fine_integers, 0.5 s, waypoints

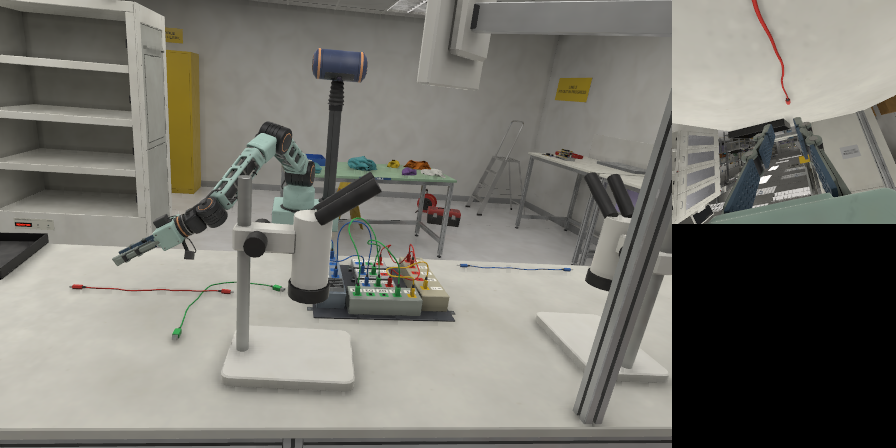R 587 -495 102, -1 -86 -50, 100 1 -3, 36. Base. Camera 1758 -45 606, -94 11 -31, 9 99 8
58704,-49471,10177,15727,16099,-9365,3579,0,0,0

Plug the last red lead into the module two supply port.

59611,-54283,5318,15544,16009,-9208,3577,-1,9,0
